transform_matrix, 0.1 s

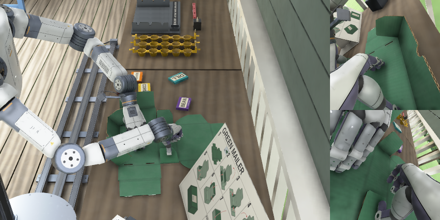R 654 -133 12, 24 4 -97, 30 95 11, 28, tips 15 18 106, 16 77 107, 6 44 74, -10 40 66, -21 39 60. L 510 -64 15, 1 -3 -100, -14 99 -3, 96, tips 16 12 122, 21 -106 124, 4 -106 125, -13 -107 122, -28 -104 102. Base. Camera 408 -1395 1135, 14 79 -59, 98 -18 -1
right matrix: -0.924 0.298 0.239 0.654 0.316 0.948 0.040 -0.133 -0.215 0.112 -0.970 0.012; gripper: 0.028; thumb: 0.015 0.018 0.106; index: 0.016 0.077 0.107; middle: 0.006 0.044 0.074; ring: -0.010 0.040 0.066; little: -0.021 0.039 0.060
left matrix: -0.990 -0.138 0.013 0.510 -0.138 0.990 -0.031 -0.064 -0.008 -0.032 -0.999 0.015; gripper: 0.096; thumb: 0.016 0.012 0.122; index: 0.021 -0.106 0.124; middle: 0.004 -0.106 0.125; ring: -0.013 -0.107 0.122; little: -0.028 -0.104 0.102
base: 0.000 0.000 0.000

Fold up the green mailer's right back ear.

right matrix: -0.925 0.299 0.235 0.656 0.317 0.948 0.041 -0.134 -0.210 0.113 -0.971 0.009; thumb: 0.016 0.016 0.106; index: 0.016 0.076 0.108; middle: 0.006 0.044 0.075
left matrix: -0.990 -0.138 -0.009 0.508 -0.138 0.990 0.005 -0.059 0.008 0.006 -1.000 -0.005; gripper: 0.087; thumb: 0.017 0.008 0.123; middle: 0.004 -0.100 0.127; little: -0.028 -0.105 0.102
